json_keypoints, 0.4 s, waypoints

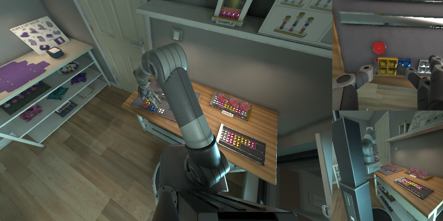R 569 317 75, 0 0 -100, -38 -93 0, 42, tips 0 -34 175, 30 103 173, 0 31 177, -30 100 174. Camera 9 157 824, 53 0 -85, 1 -100 0
{"arm": {"points": [568.1, 316.5, 194.8, 580.3, 345.6, 75.0, 556.8, 288.2, 74.7], "thumb": [0.0, -34.0, 175.5], "index": [30.3, 103.1, 173.0], "middle": [0.0, 31.3, 177.3], "ring": [-30.3, 100.5, 173.5]}}

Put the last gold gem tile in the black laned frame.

{"arm": {"points": [543.6, 219.6, 195.3, 552.3, 242.0, 75.3, 534.8, 198.0, 75.2], "thumb": [0.0, -23.1, 172.7], "index": [30.3, 101.6, 173.5], "middle": [0.0, 14.5, 172.5], "ring": [-30.3, 94.6, 176.0]}}
